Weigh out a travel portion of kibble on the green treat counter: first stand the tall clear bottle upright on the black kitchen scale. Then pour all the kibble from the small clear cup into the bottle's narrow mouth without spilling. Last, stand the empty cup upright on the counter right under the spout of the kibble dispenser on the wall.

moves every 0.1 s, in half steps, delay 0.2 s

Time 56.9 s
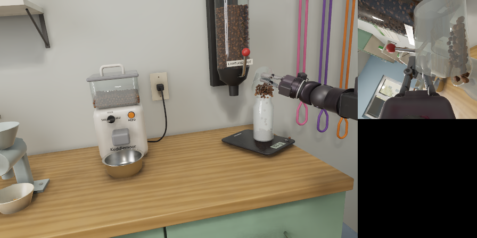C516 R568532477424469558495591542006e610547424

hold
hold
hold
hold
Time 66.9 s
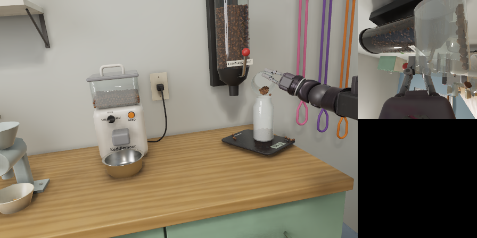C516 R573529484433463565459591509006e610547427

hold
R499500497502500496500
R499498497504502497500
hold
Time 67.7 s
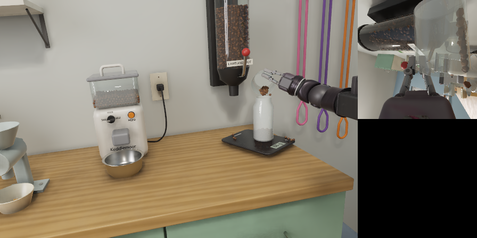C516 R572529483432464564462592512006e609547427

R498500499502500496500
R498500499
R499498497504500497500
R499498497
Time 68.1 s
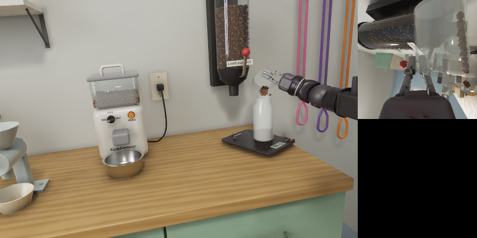C516 R572530483431464563464592514006e609547427

hold
R498500499502500496500
hold
R499500497504500497500
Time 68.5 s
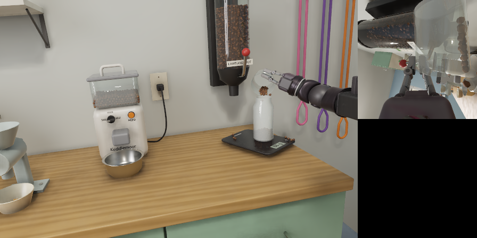C516 R571529482431464563466593516006e609547427

hold
R499500497504500497500
hold
R498500499501500498500
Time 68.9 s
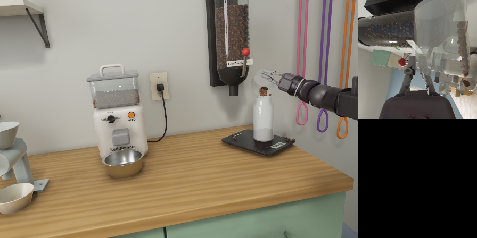C516 R571529482430464562467593517006e609547426

R498500499502500496500
R498500499504500497500
R499498497
R499498497503500499500
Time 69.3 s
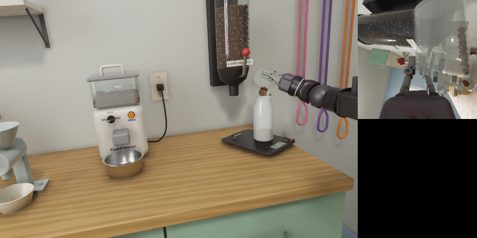C516 R571530482430464561469593519006e609547426

R499500497504500497500
R500500500502502496500
R498500499502502496500
hold
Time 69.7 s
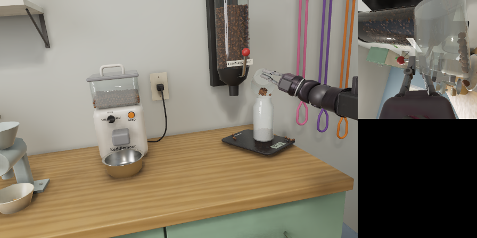C516 R571530481429464561471593521006e609547426

R499500497502500496500
R501500498504500497500
hold
R498498499503500499500
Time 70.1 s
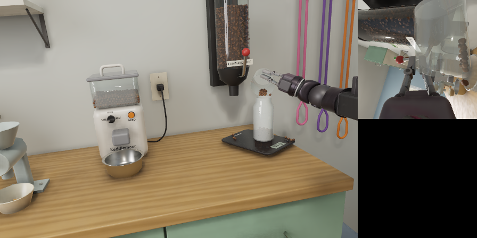C516 R570530481429464561473593523006e609547426

R496500498504500497500
hold
R499500497501500498500
R499500497502500496500
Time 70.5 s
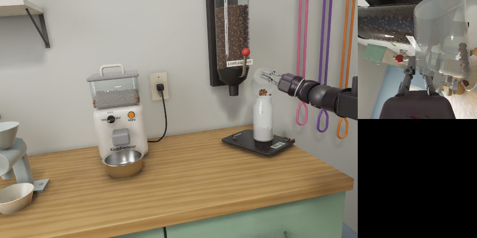C516 R570530480428464560474593525006e609547426

R499500497504500497500
R500500500504500497500
R500500500
R498500499501500498500
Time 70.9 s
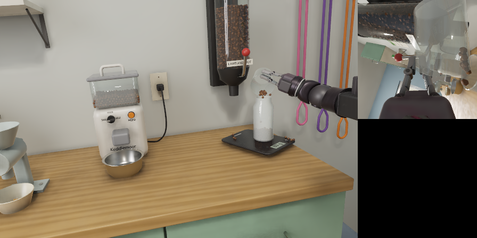C516 R570530480428465559476593526006e609547426

R499500497502502496500
R499500497504502497500
R499500497504500497500
R498500499
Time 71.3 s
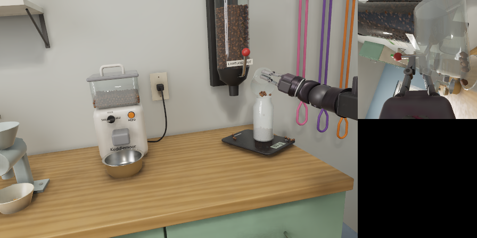C516 R569530480428465560478593528006e609547426

R498500499501500498500
hold
hold
hold
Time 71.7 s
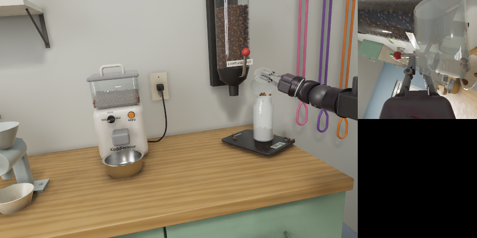C516 R569530479427465559479593529006e609547425

hold
hold
hold
hold
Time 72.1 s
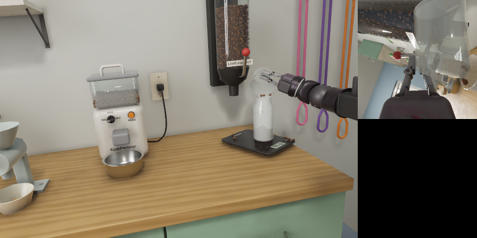C516 R569530479427465559479593529006e609547425

R501498498504500497500
hold
R501500498504500497500
R499500497502500496500
